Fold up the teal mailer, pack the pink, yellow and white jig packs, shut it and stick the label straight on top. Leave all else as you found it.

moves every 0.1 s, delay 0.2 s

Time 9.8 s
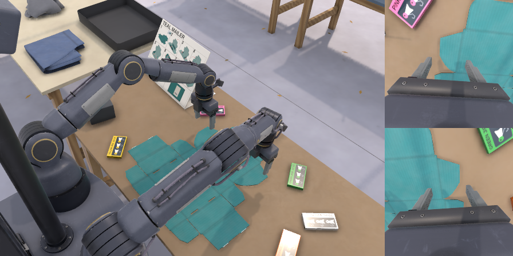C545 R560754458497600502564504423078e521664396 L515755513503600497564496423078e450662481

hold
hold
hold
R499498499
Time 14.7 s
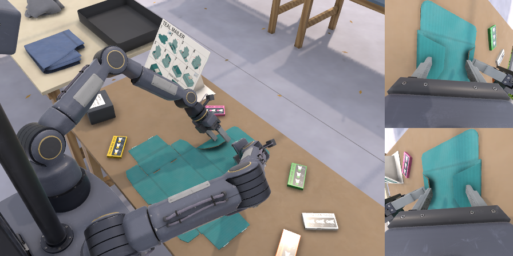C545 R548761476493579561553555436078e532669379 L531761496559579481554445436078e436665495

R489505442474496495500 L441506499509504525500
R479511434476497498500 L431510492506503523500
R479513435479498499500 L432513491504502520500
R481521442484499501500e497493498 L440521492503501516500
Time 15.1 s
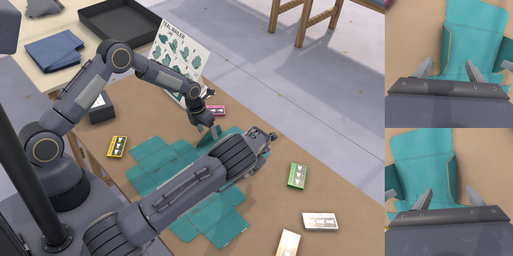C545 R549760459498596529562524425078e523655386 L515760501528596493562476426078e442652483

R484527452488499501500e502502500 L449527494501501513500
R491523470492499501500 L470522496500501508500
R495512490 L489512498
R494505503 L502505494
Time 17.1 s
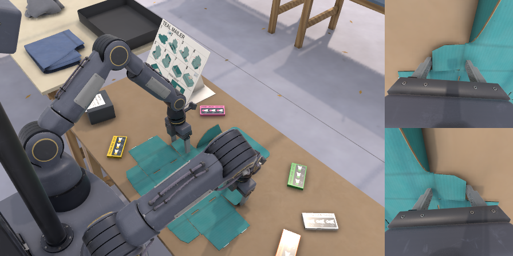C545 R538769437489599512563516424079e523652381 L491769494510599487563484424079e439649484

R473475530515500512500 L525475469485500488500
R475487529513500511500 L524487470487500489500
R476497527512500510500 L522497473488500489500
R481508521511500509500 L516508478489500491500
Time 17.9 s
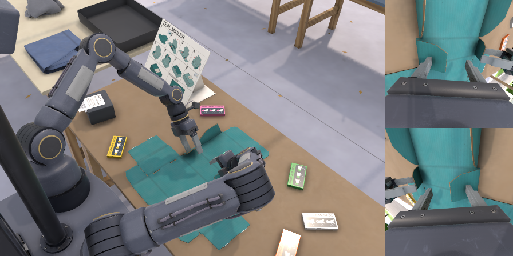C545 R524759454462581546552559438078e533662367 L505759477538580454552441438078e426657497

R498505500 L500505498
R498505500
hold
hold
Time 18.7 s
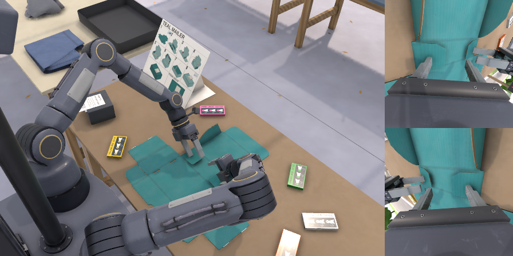C545 R523763455461579546551561439078e534666369 L506763476539579453551439439078e427661498

R510496456482500484500 L458496517519500516500
R497503445483500485500 L445503506517500514500
R495507440486500488500 L439507506514500511500
R502507440490500491500 L440508513510500508500
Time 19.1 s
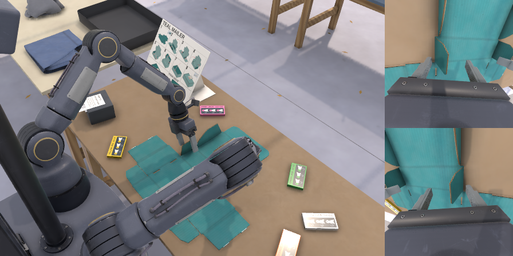C545 R529759445480595524561531427078e523649377 L496759484520595476561469427078e433644484

R510508440493500494500 L443508519507500507500
R513510441494500496500 L444509522505500506500
R512516448496500497500 L451516520504500504500
R510523456496500497500 L458523518504500503500
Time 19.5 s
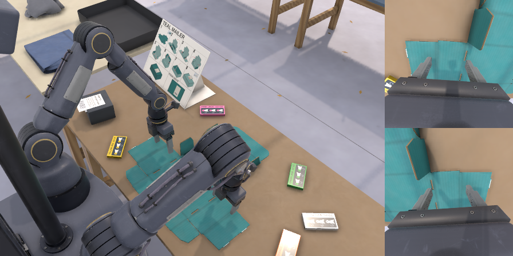C545 R529762420493599509564511424078e517639374 L471762489507599492564489424078e430636479

R506520473 L474520510
R502512491 L490512503
R496505502 L502505496
R493502507 L506502492
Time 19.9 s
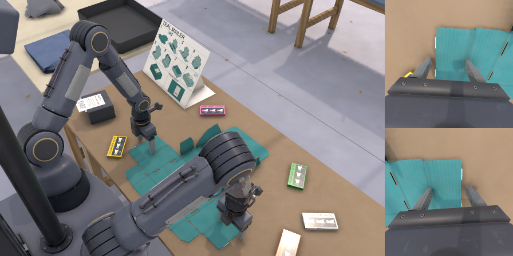C545 R533770402497600503564505423078e520640371 L455770496503600496564495424078e427638483

R491501509 L507501490
R492501509500500500500 L505500491500500501500
R494499506497500497500 L504499494503500503500
R495497504494499495500 L503497496507500506500
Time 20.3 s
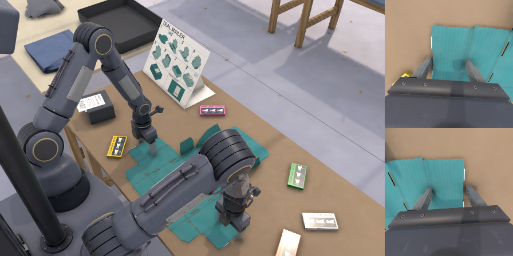C545 R532771404497600503564504423078e519641374 L456771494503600497564496424078e430639482

R495495504492499493500 L503494496509500507500
R495491505492499494500 L504490495508501506500
R493484507495500496500 L506483493504501504500
R490477510 L509477490501500501500e494485486
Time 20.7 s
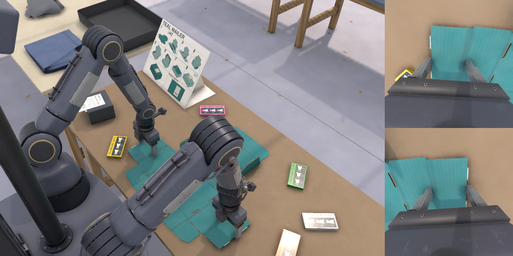C545 R531770405505600494564493423079e513639384 L457770493495600506565508424079e439638473

R487476514 L511476486
R486479516 L513480484
R486485516 L513485484
R489491513 L511491487
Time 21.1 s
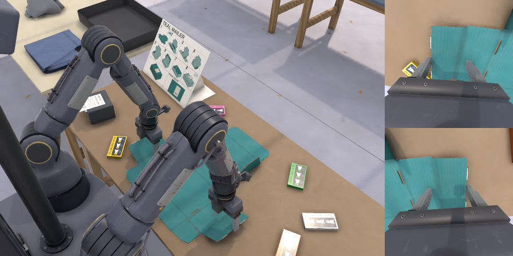C545 R529762407509599489563485424079e505633386 L459762491490599511564514425079e440632464

R498504502 L501504498
R508516489 L490516511498501498500
R516523480505499504500 L483523520495501496500
R514521477508499507500 L479520519492500493500
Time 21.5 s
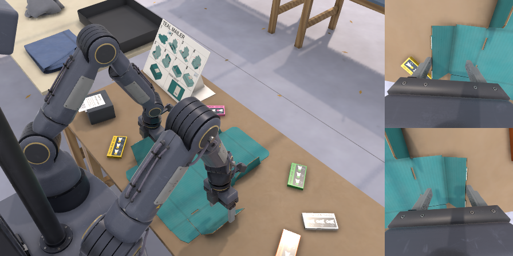C545 R526758410509599488563485424079e502631386 L462758487490599511564515425079e439630461

R492504472507500511500 L471503497489499495500
R464488472504500513500 L466488469487500498500
R446488486501500512500e500491478 L477489449488500502500
R442500502497500510500 L493501443490500505500
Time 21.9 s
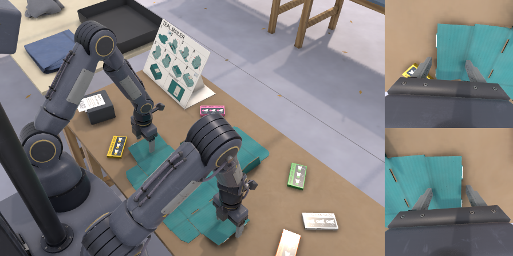C545 R530765401500600496564496424078e513635376 L453765493496600501564504424078e431633475

R448515512495500508500 L504515446493500506500
R456523513495500506500 L505523455495500505500
R472520507497500504500 L502520471497500503500
R488512503 L501512488
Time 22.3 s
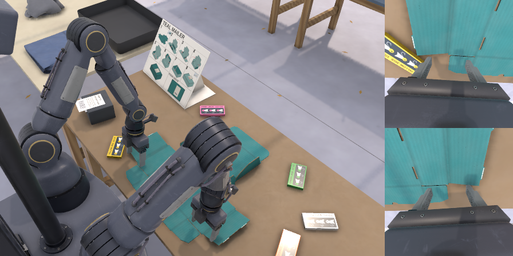C545 R508765400486599494564504424078e512634376 L448765471491599487564496424078e431632473

R495505503 L503504495
R494502506 L505502493
R493501508 L506501492
R494500507500500499500 L505500493
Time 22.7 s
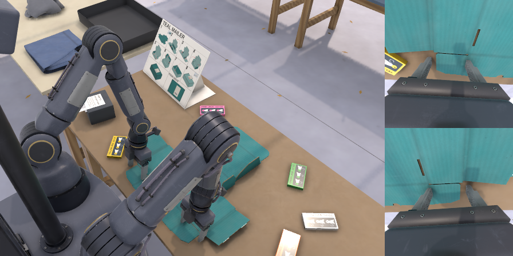C545 R501771402482598491564504423078e512638384 L449771464488598484565496424078e438637472

R496499505497500497500 L503498496503500503500
R496497504494500494500 L502496497507500506500
R496495504492500493500 L503494496509500507500
R496491504492499493500 L504491495508500506500
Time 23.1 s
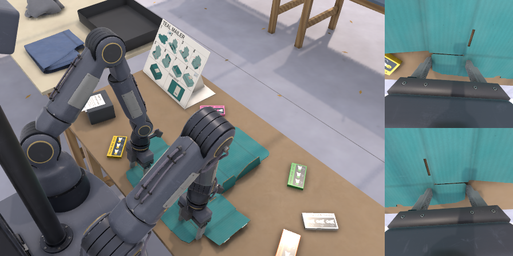C545 R499771404485598488564501423079e509638388 L451771462486598486565498424079e442637468

R493484507 L506483492505501504500
R492480508501500500500 L507480491500501499500
R501497499509500507500 L499496501492500492500
R509516489516500514500 L490516511484500486500e470512566
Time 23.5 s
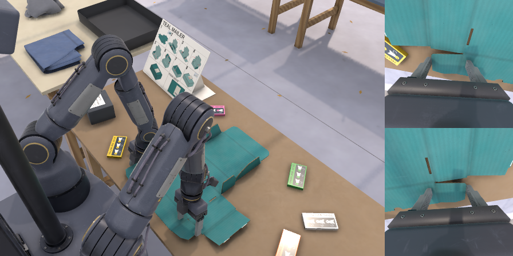C545 R498767405494597477564486424080e498635396 L451767461476597498564514424079e447634454

R505516494519500516500 L494516507481500484500e461517573
R495499505518500515500 L504499494482500485500e454510557
R489480511517500514500 L509480487483500486500e449500540
R488470512516500513500 L510470486484500487500e448496529
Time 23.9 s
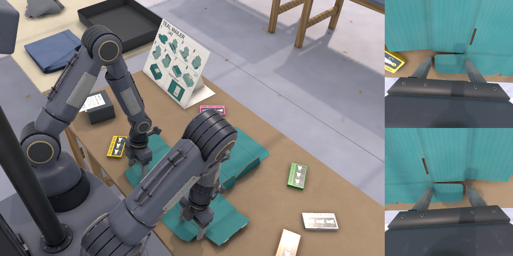C545 R500769404480598494564509424078e513638381 L450769463490598481564491424078e436636473

R481468522516500513500 L518468477485500486500e458497521
R474475530515500513500 L525475470485500487500
R474487530514500512500 L525487470486500489500
R476498526512500510500 L522498473488500490500
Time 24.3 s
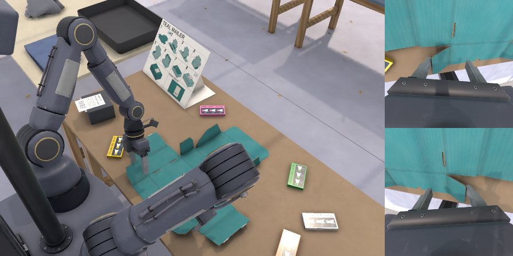C545 R495759409463592514560535429078e520638360 L454759457508592461560464428078e417634485

R480508521511500510500 L517508477489499490500
R485514516510500509500 L512514483490499491500
R491517509508500506500 L508516490492500493500
R495515504505501504500 L504515494495500496500
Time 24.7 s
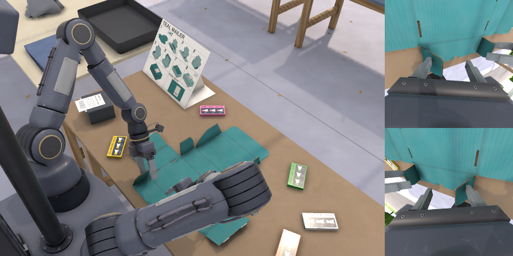C545 R486757420450582529554556436078e527648356 L464757446520582446553444436078e414642493

R497511501503501502500 L501511497497500498500
R499504500500500500500 L499504499500500500500
R500496498493499495500 L497495501506500505500
R503488494487500490500 L494488505513500511500
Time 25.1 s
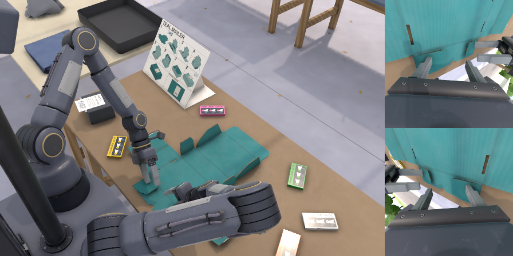C545 R484763422445575536549564441077e533659353 L466763444526575440550436441078e413654501

R512485483483500485500 L485485515518500515500
R521485473482500483511 L478485524520500515511
R525479472488502483500 L476479529518498509500
R524470474495503483522 L479470529517497502522
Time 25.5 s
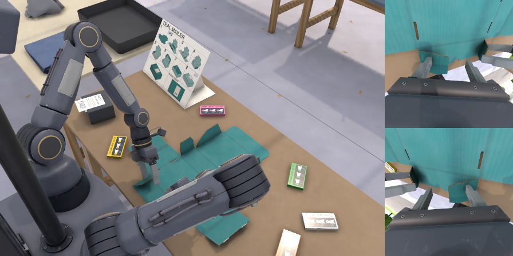C545 R486759420455586523556548433078e524644363 L464759447515586452557453433078e420639489

R523465476500504484500 L479464527516496498500
R521466478501503485500 L481466524515497497500
R514478485500502490500 L488478515510498498500
L496492506
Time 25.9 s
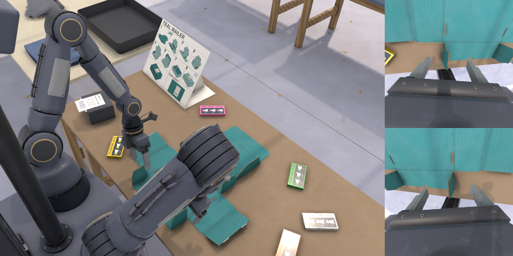C545 R496749409478596515562526426100e507625360 L455748458511596475562474426091e413622471

hold
hold
R499499499
hold
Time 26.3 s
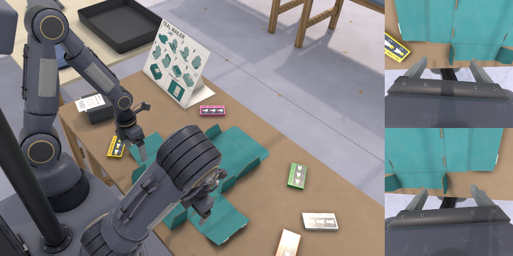C545 R500743405486598516563521425100e500620355 L452743463513598484563479425100e407617466

hold
hold
hold
hold
R499500499 L498499499
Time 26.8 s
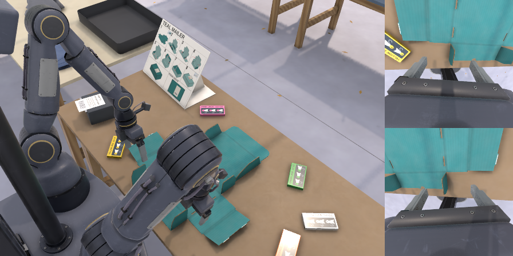C545 R500743405486598516563521425100e500619355 L452743462513598484563479425100e407617466

hold
hold
hold
R497502499500508509500 L516501490502500502500
R496505498500515519503 L533503481504500503503
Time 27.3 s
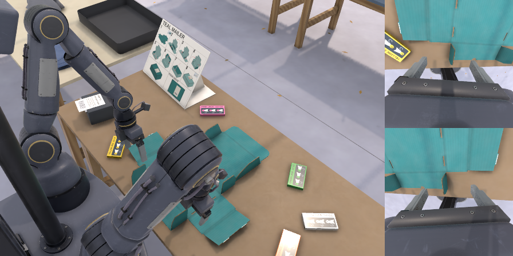C545 R500743405486598516563521425100e500619355 L452743462513598484563479425100e406617466

R497506498499519523500 L542504476506500504500
R496505499499519523504 L541504476506500504504
R495504500500519523500 L539504476505501504500
R495504500500518524500 L539505477505501504500
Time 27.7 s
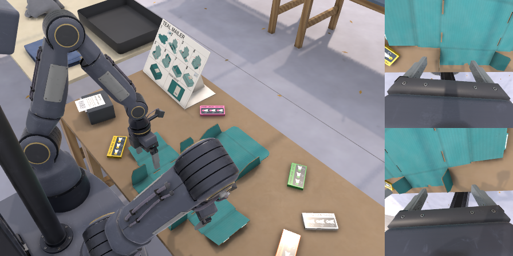C545 R499745405466592520539533414104e507625352 L465744455508599490564487424102e419618459

R496504500500518524500 L539507478505500504500
R497504500499519524500 L537512479505500503500
R497504500499519523503 L529525483504500502500
R497504501499519523500 L518537489502500501500
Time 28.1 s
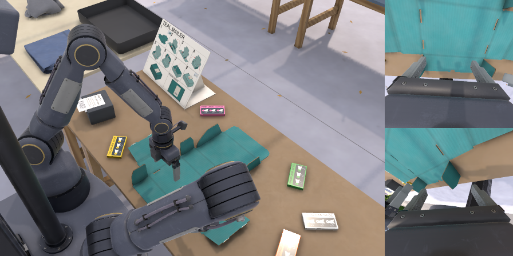C545 R497747405444576532502540408104e518634347 L481747446502600497564496423104e435622446

R498503501499519523500 L507544496501500501500
R498503502499518523500 L501544499
R499504501500518523500 L499531500
R499504502500519523500 L498516500
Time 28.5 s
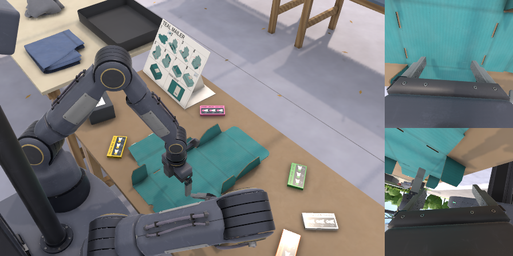C545 R497749405432555548464532412107e526646341 L489763442499600500564501423104e451633440

R499505502499519523500 L499508500
R498508503499518523503 L498508501
R496517506499516520500 L499508501
R492523511500513515500 L499508501
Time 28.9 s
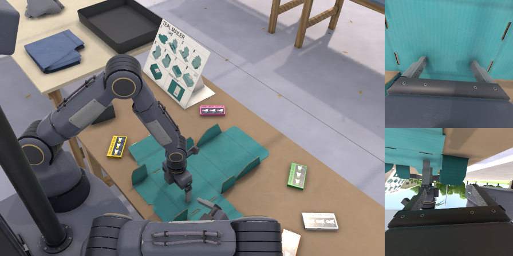C545 R497751406433533566434514426107e532659335 L489770441500600500564501423104e457639440

R486518517500507509500 L499507500500500500503
R485507520 L499507500500500500503
R492500518 L499507500500500500503
R503495512501500500500 L499507500500500500503
